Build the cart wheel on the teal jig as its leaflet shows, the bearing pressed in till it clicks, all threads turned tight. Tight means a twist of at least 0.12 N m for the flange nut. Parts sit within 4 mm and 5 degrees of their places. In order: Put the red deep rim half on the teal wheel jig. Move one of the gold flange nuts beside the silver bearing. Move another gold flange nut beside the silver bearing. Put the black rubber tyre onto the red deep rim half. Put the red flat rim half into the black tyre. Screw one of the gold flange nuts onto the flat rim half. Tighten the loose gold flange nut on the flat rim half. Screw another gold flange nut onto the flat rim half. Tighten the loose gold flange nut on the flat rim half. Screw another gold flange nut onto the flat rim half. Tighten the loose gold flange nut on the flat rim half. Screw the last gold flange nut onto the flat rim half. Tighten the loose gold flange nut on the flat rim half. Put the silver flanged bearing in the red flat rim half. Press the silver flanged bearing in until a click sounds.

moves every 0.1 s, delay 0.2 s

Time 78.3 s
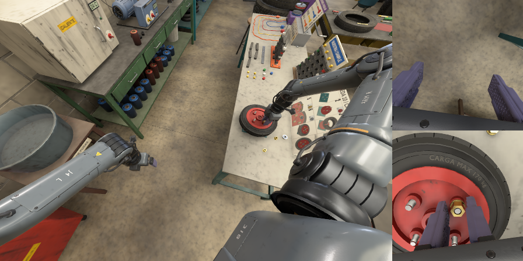C562 R613684365500600500519500402027e618551322 L437668290503600503600497502094e421554229

R500500500500444500500
R500499500500443500500
R500500500500443500500e487492507
R500500500500443500500
R500500500500443500500
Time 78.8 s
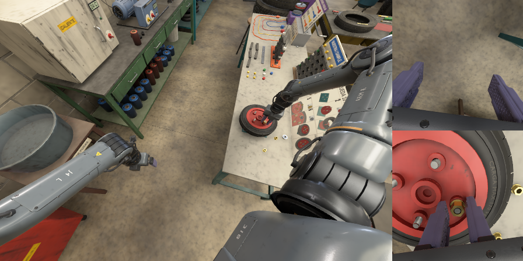C562 R613684365500600500596500471027e613549325 L437668290503600503600497502094e421554229

R500500500501443500500
R500500500501443500500
R500500500500444500500
R500499500500443500500
R500499500500443500500e477497511
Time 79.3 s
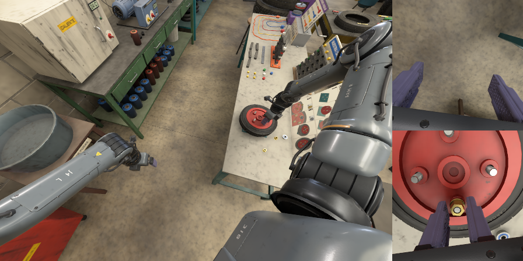C562 R614684365500600500569500572027e605546330 L437668290503600503600497502094e421554229

R500500500500443500500
R499500500500447500500
R500500500500468500500
R500500500500489500500
hold
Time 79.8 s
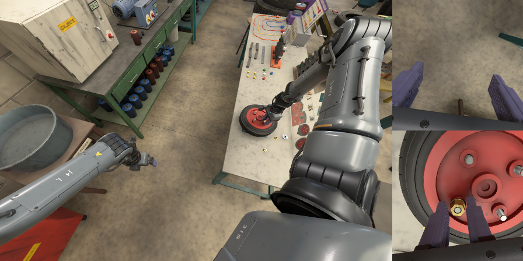C562 R613684365500600500475500597027e595546334 L436668290503600503600497502094e421554229

hold
R500500500500501500473
hold
hold
hold
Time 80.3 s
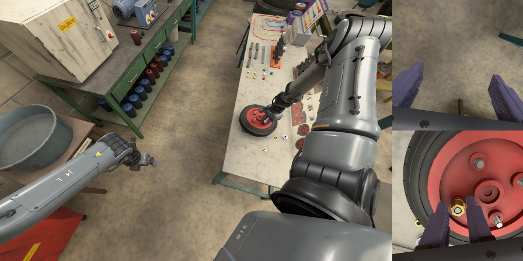C562 R613684365500600500471500596026e595546334 L437668290503600503600497502094e421554229

hold
hold
R501500500500504500500
R501500500500524500500
R501500500500546500500
R501500500500555500500
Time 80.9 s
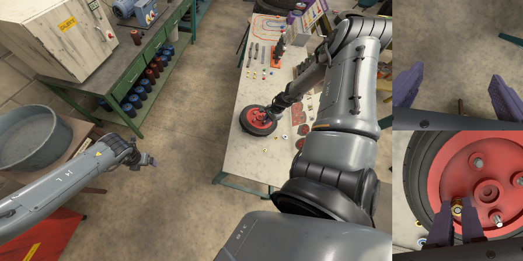C562 R613684365500600500479500598016e597545334 L436668290503600503600497502094e421554229

R501500500500556500500
R501500500500557500500
R501500500500557500500
R501500500500557500500e515504492
R501500500500557500500
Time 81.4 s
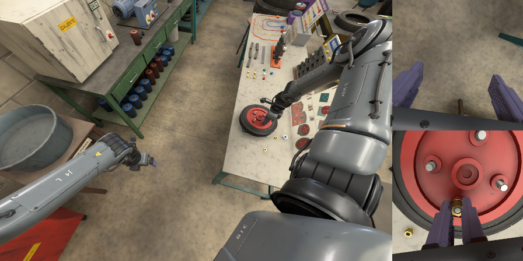C562 R613684365500600500574500567016e608547328 L436668290503600503600497502094e421554229

R501500500500557500500
R500500500500557500500
R500500500500557500500
R500500500500556500500
R500500500500557500500
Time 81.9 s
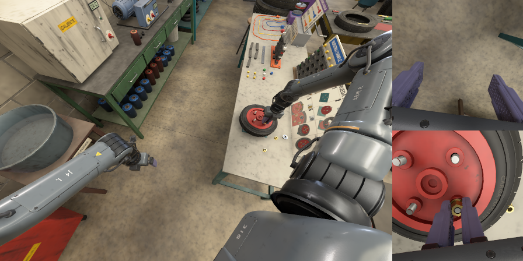C562 R613684365500600500594500465016e615550324 L437668290503600503600497502094e421554229

R500500500500557500500
R500500500500557500500
R500500500500557500500
R500500500500557500500
R500500500500557500500
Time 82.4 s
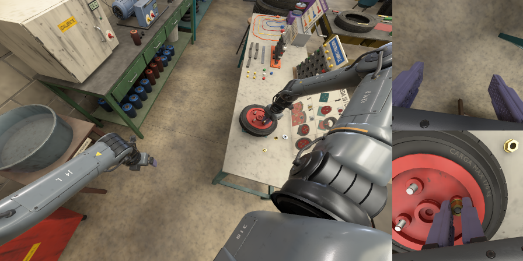C562 R613684365500600500512500401016e620552321 L436668290503600503600497502094e421554229

R500500500500557500500
R500500500500557500500
R500500500500557500500
R500500500500557500500
R500500500500557500500
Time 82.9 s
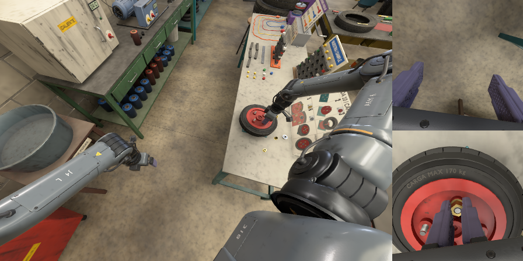C562 R613684365500600500417500444016e623555319 L436668290503600503600497502094e421554229

R500500500500553500500
R500500500500532500500
R500500500500511500500
hold
hold
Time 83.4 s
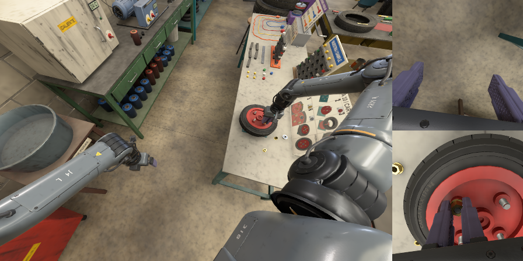C562 R613684365500600500403500523016e624556318 L437668290503600503600497502094e421554229

R500500500500500500511
hold
hold
hold
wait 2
R500500500500496500500
